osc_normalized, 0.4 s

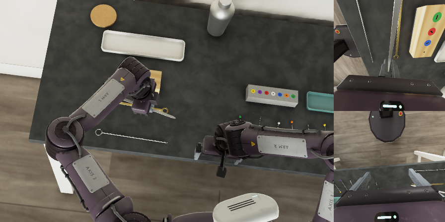R 376 0 211, 0 0 -100, 0 100 0, 110. L 558 213 103, 5 -25 -97, 99 -14 8, 7. Camera -130 249 1747, 38 -5 -92, 10 -99 10

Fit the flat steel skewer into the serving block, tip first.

[0.000, 0.000, 0.000, 0.000, 0.000, 0.000, -1.00, 0.169, 0.068, 0.286, 0.392, -0.131, -0.124, 1.00]
